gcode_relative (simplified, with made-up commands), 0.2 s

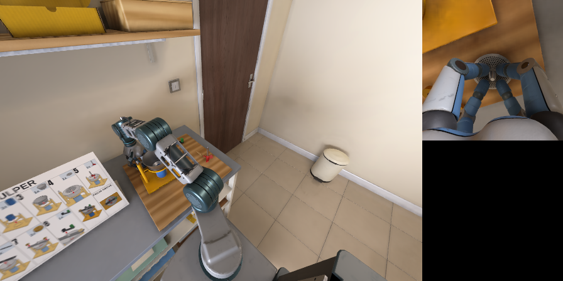R 693 27 36, -1 0 -100, 94 34 -1, 23, tips 0 -21 157, 21 0 157, 0 21 157, -21 0 157. Base. Camera 1 104 701, 54 -52 -66, -70 -72 0

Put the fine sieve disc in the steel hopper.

G91 G1 X-0.1 Y-0.5 Z-0.8 A0.0 B0.0 C0.0 S22.9
